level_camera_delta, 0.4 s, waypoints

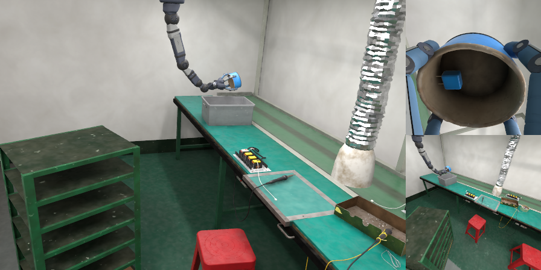R 275 499 2694, 92 -23 33, 11 -65 -75, 122, tips 0 -68 147, 64 -2 147, 0 70 148, -74 -2 147. Base. Camera 849, 2 34 94, 100 -6 0

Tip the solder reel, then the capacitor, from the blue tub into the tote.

R480468494507499478485t500515501i477500499m503480501r522497502 B500500500
